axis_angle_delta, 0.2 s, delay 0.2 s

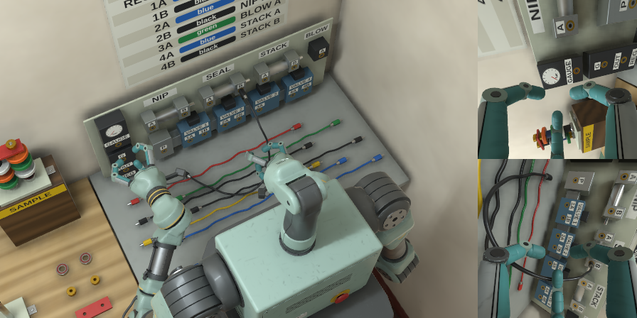R 465 -163 141, 88 24 -42, 47 -23 85, 41, tips 0 -29 132, 25 15 133, -24 14 132. L 549 172 277, 98 8 -16, -13 -35 -93, 42, tips 0 29 133, 25 -15 133, -25 -15 133. Base. Camera -372 326 1761, 45 -23 -86, -47 -88 -1

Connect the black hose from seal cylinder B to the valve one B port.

right position: 0.0 0.0 0.0; rotation: 0.35 -0.94 0.02 0.1; gripper: 4.1; thumb: 0.0 -0.1 0.0; index: 0.0 0.0 0.0; middle: 0.0 -0.1 0.0
left position: 1.1 -1.2 -2.3; rotation: 0.11 0.97 -0.23 4.3; gripper: 4.2; thumb: 0.0 0.0 0.0; index: 0.1 0.0 0.0; middle: 0.0 0.0 0.0
base: 0.0 0.0 0.0
